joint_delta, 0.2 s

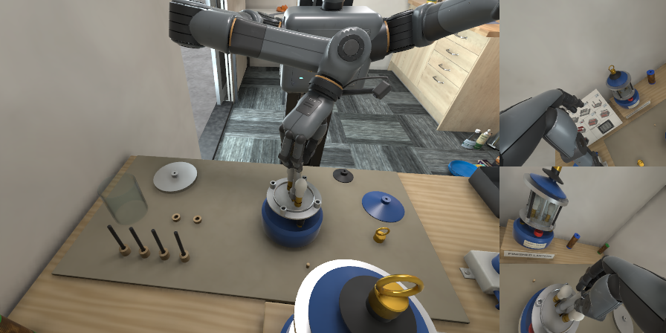R joints 95 58 -82 121 72 -103 126, 548 -105 225, 1 0 -100, 69 -72 1, 13, tips 15 32 123, 25 61 125, 6 62 124, -14 43 56. L joints 108 56 -57 66 -100 97 -148, 611 120 500, -1 0 -100, -100 0 1, 96, tips 17 13 122, 29 -106 123, 6 -107 125, -18 -107 121. Torso joints 652. Base. Camera 952 -176 562, -75 -7 -66, -8 100 -2

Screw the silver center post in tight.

R500499500499501499499509t501496500i501504500m500504500r500497506 B500500500
